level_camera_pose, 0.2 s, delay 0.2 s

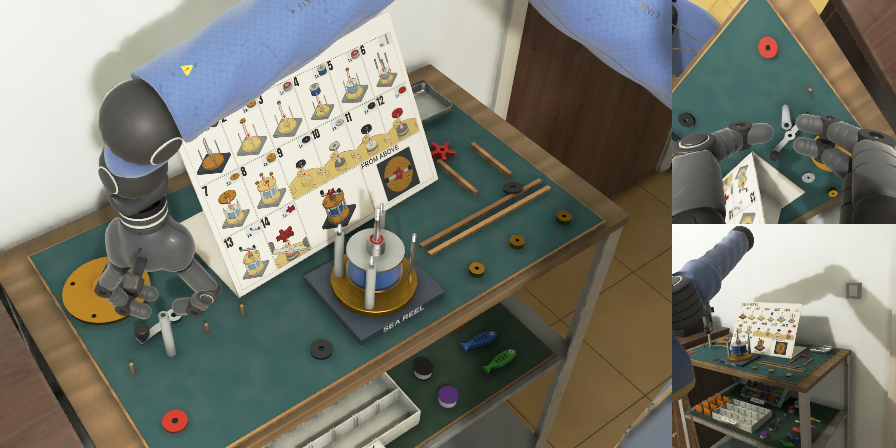R -226 928 733, 0 100 0, -99 0 16, 24, tips 0 -24 159, 15 23 160, -15 23 160. Base. Camera 1039, 1 72 69, 100 -1 0
R443732433500600500401500516024t500500500i500500500m500500500 B500500500

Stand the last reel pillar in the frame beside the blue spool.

R443735433500600500401500516024
